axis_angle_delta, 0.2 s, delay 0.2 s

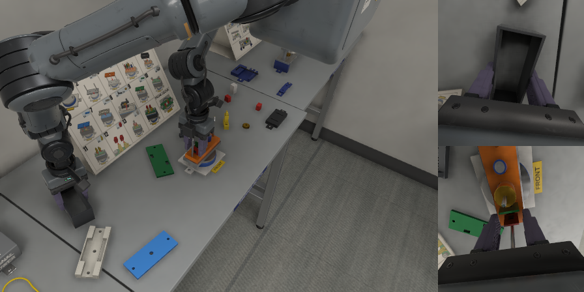R 243 42 83, -1 0 -100, -100 0 1, 40. L 420 372 38, 0 0 -100, 32 95 1, 55. Base. Camera -190 706 858, 34 -64 -69, -84 -54 8

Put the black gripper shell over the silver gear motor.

right position: -0.3 -1.6 4.9
left position: -0.7 -1.3 4.5; rotation: 0.00 -0.05 -1.00 1.5; gripper: 4.6
base: 0.0 0.0 0.0
